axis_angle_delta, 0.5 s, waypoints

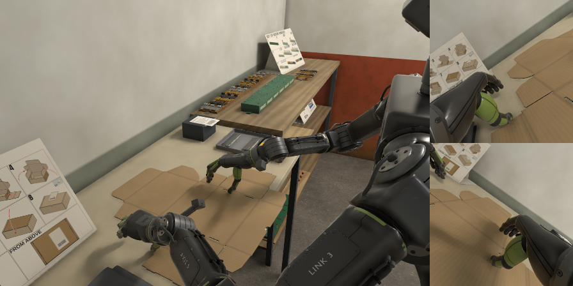R 532 -93 32, 35 18 -92, 92 13 37, 62, tips 15 8 124, 21 85 126, 4 85 125, -12 86 122, -27 88 109. L 602 220 29, 34 -18 -92, -92 13 -37, 62, tips 14 -8 124, 21 -85 126, 4 -85 125, -12 -86 122, -27 -87 109. Base. Camera 113 716 638, 42 -79 -44, -88 -47 -2

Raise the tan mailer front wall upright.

right position: -2.7 0.8 4.4; rotation: 0.84 -0.52 0.12 3.9; gripper: 6.3; thumb: 0.1 -0.1 0.0; index: 0.0 -0.1 0.0; middle: 0.0 0.1 0.0; ring: 0.0 0.0 0.0; little: 0.0 0.1 0.0
left position: -1.6 0.3 5.3; rotation: 0.00 -0.19 -0.98 9.7; gripper: 6.3; thumb: 0.0 0.0 0.0; index: 0.0 0.0 0.0; middle: 0.0 0.0 0.0; ring: 0.0 0.0 0.0
base: 0.0 0.0 0.0
